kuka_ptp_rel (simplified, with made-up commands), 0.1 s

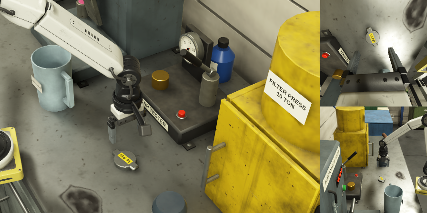R joints 12 7 125 0 49 -117, 444 -74 130, 0 0 -100, -97 -26 0, 68. Camera 192 -924 1030, 27 69 -67, 95 -32 6

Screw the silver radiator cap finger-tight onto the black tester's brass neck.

PTP_REL {A1 -0.82, A2 2.52, A3 0.49, A4 -0.38, A5 -2.89, A6 -1.28}
